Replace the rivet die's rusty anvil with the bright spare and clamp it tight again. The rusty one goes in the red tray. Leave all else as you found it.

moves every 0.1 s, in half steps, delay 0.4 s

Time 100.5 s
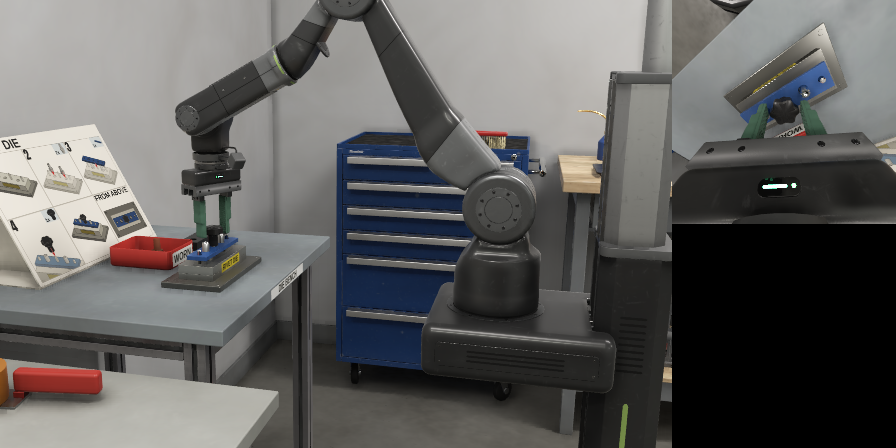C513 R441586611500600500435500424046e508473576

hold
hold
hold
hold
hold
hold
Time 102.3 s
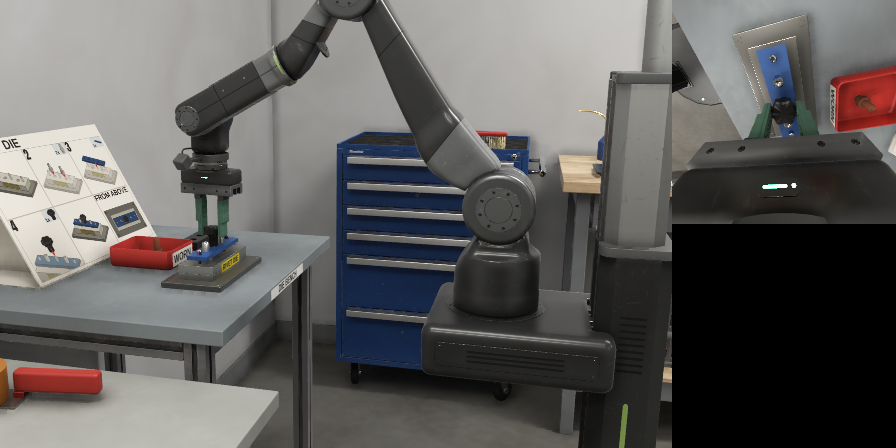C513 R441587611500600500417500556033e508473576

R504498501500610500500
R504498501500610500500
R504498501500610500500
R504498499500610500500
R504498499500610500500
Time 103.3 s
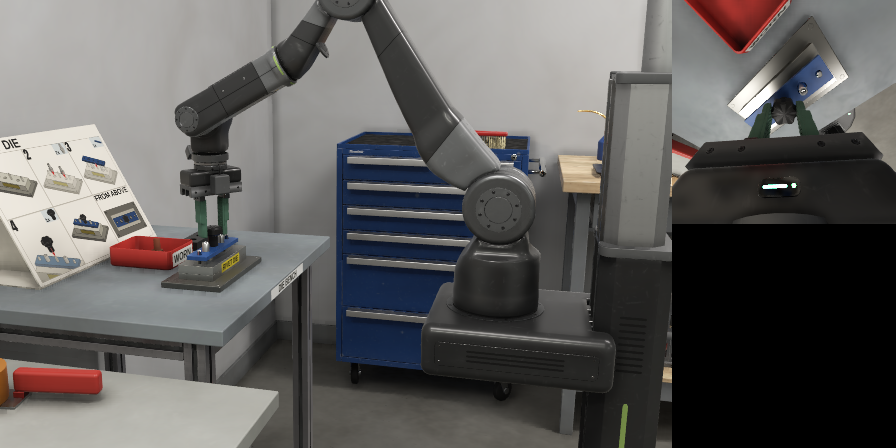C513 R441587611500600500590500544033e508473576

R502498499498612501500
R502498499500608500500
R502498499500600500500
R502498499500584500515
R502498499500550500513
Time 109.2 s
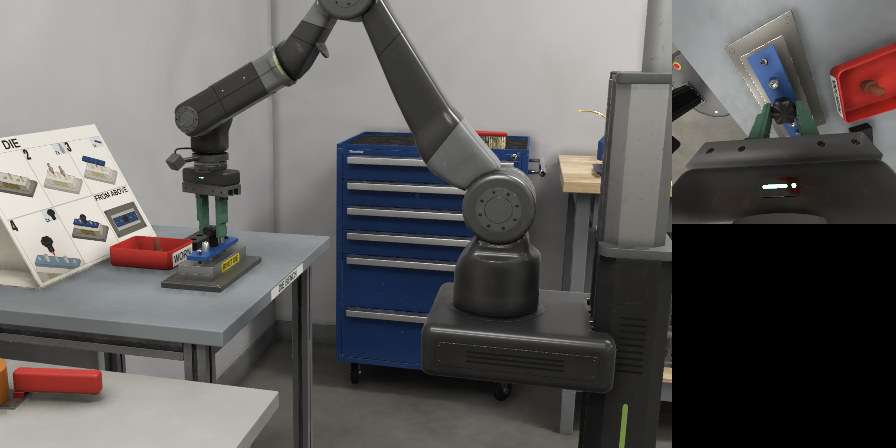C513 R441587611500600500423500563033e508473576

R504500501500606500500
R504500501500604500500
R504500499500604500500
R504500499500606500500
R504500499500606500500
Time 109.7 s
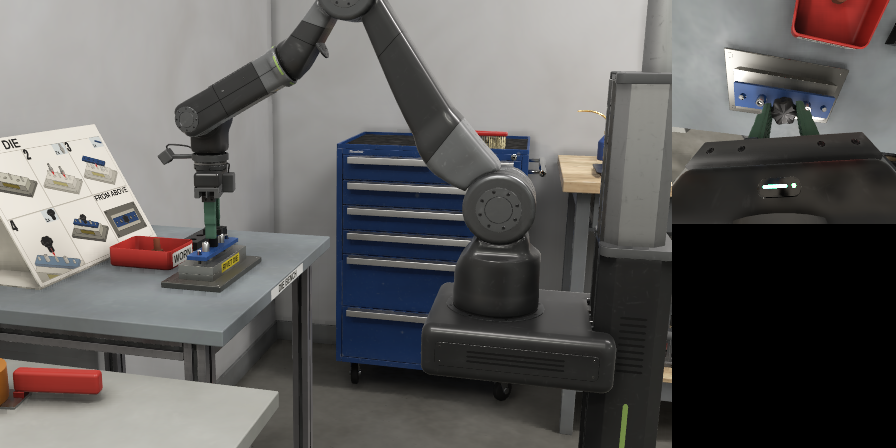C513 R441587611500600500511500599033e508473576

R504500499500606500500
R504500499500606500500
R504500499500602500500
R502500499500590500500
R502500499500576500500
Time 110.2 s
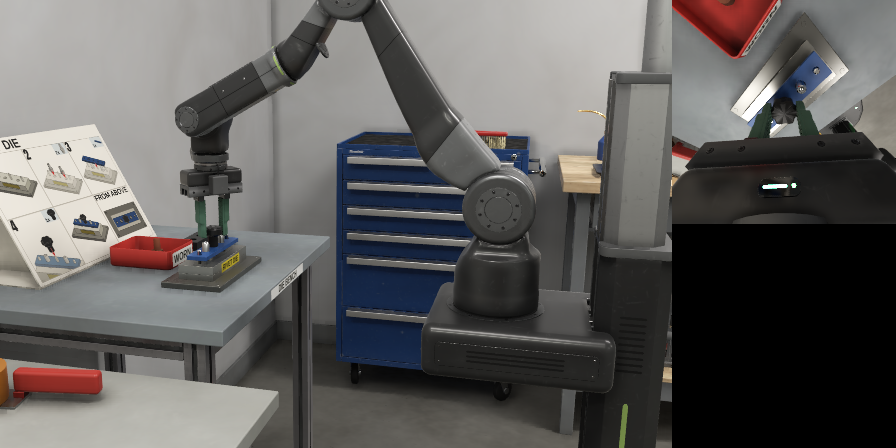C513 R441587611500600500593500536033e508473576

R502500499500568500500
R502500499500566500500
R502500499500562500500
R502500499500558500500
R502500499500552500500
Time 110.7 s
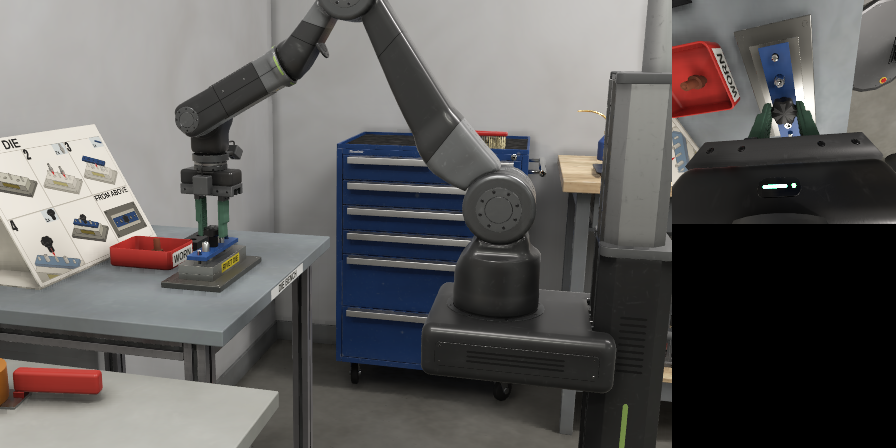C513 R441587611500600500589500454033e508473576

R502500499500544500500
R502500499500536500500
R502500499500528500500
R502500499500518500500
hold
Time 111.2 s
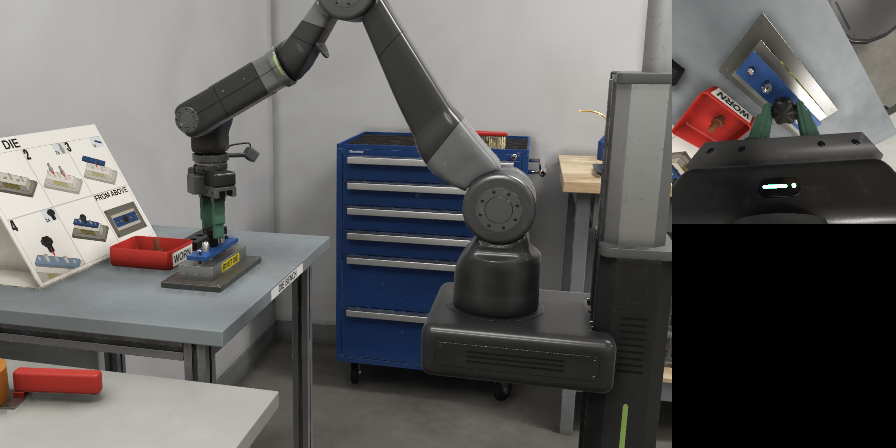C513 R441587611500600500555500416033e508473577

hold
R502500499500504500521
hold
hold
hold
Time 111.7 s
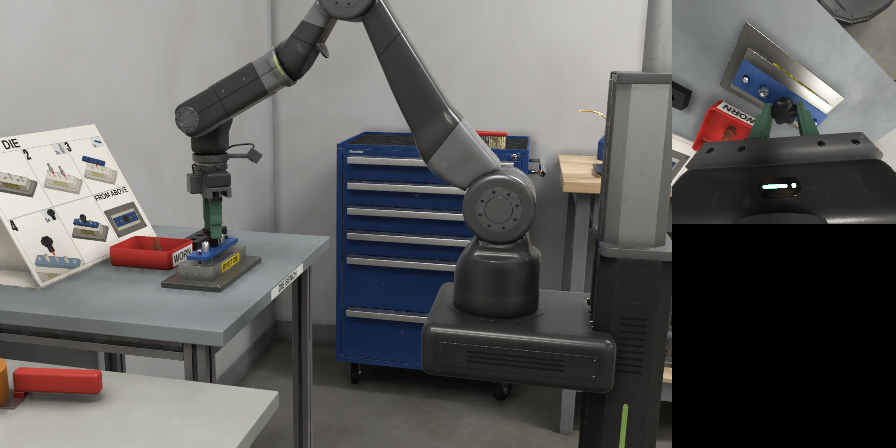C513 R441587611500600500541500409033e508473577

hold
hold
hold
hold
R502480499
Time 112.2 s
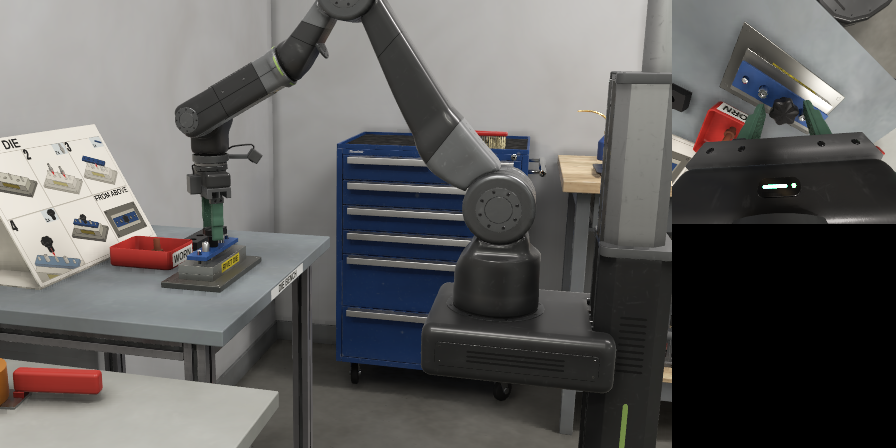C513 R441587611500600500540500408054e508473577

R502460499501500502500
R504434499503500508500
R506418498505500515526
R508410497509500524500
R509412497511500532500
R508416497514500533500
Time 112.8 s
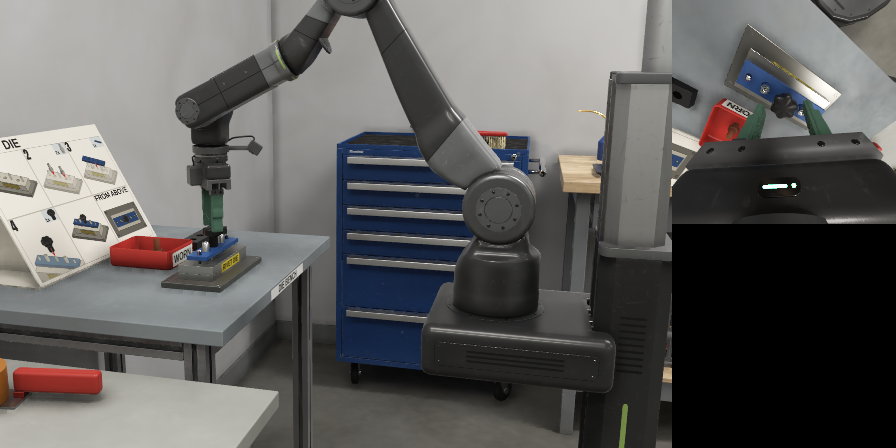C513 R441579611498600501540501408054e512470575

R508424497513500529500
R505444496508500523500
R504464499505500515500
R502482499
hold
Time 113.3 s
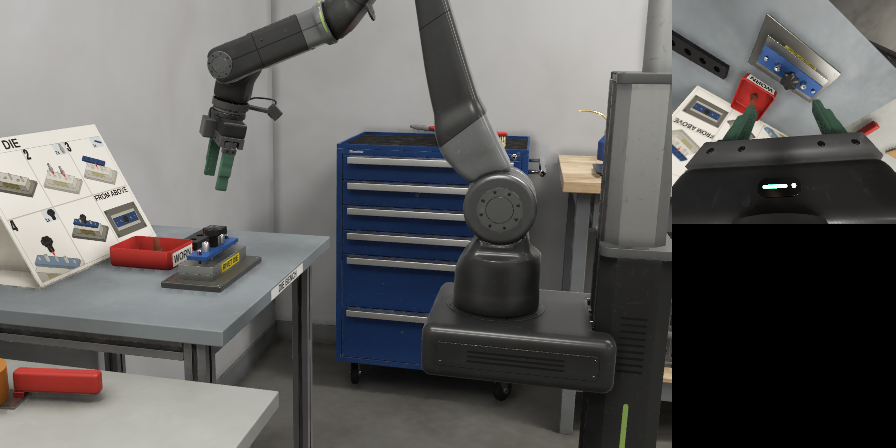C513 R443556610471595511537521409080e535458569

hold
hold
hold
hold
hold
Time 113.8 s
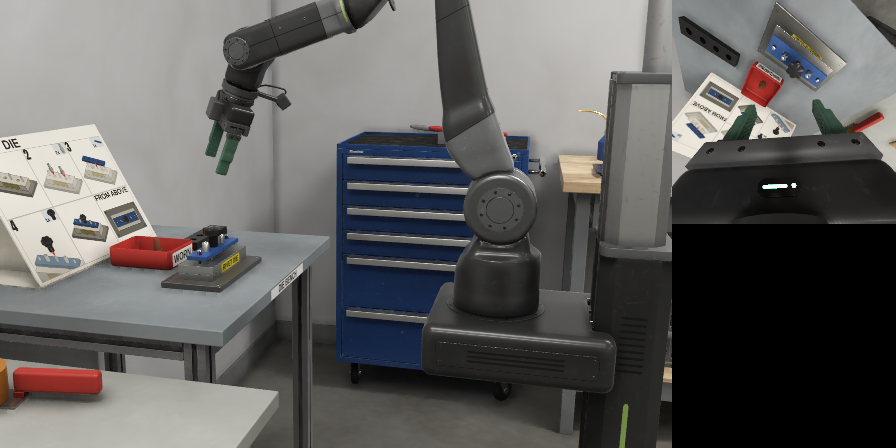C513 R443551610465593513535526410080e540457568

hold
hold
hold
hold
hold
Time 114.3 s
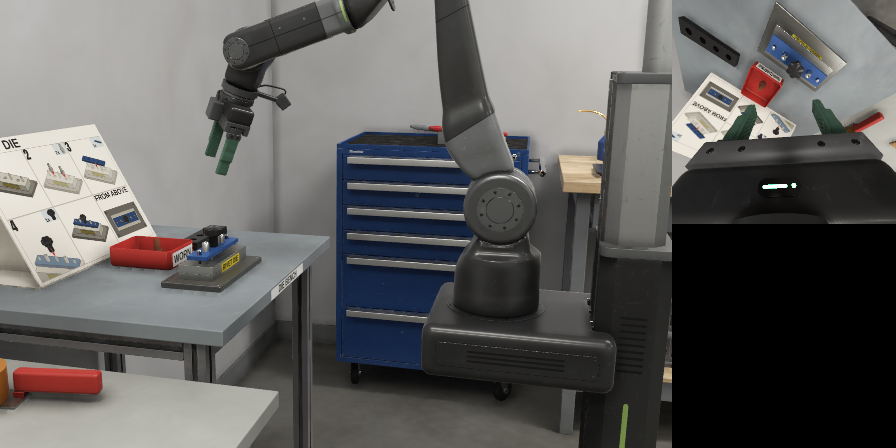C513 R443551610465593513535526410080e539457568

hold
hold
hold
hold
hold
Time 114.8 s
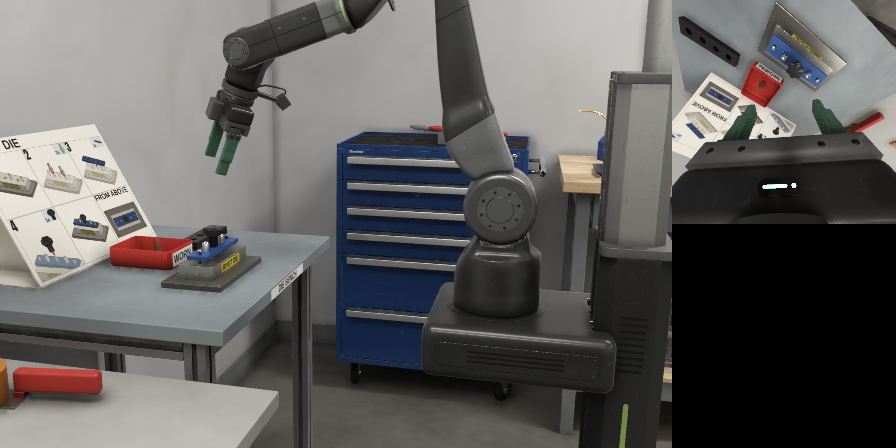C513 R443551610465593513535526410080e539457568

done
